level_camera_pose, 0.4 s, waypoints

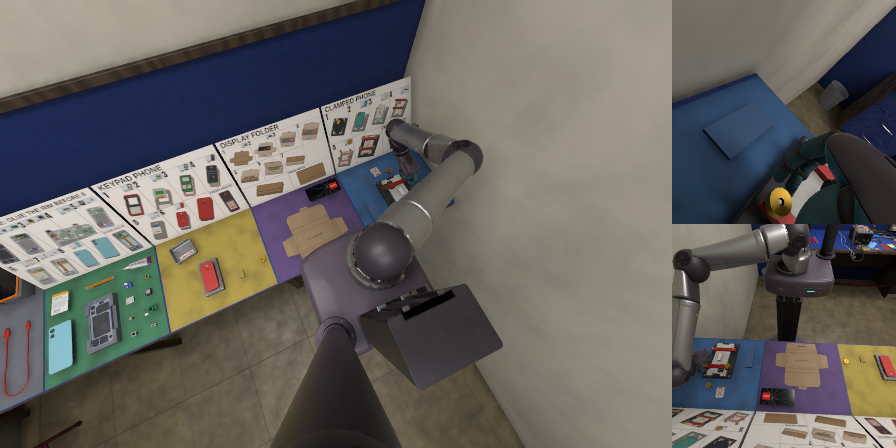R 321 876 571, 2 100 -2, 66 -3 -75, 40, tips 14 20 124, 23 75 126, 6 74 125, -10 40 61, -22 40 55. Base. Camera 933, 0 93 36, 100 0 0
R580719393502600498566497425040t500500500i500500500m500500500r500500500l500500500 B500500500

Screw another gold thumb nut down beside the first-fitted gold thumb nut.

R580719392503600501597497523040t499500500r500500503l500500504
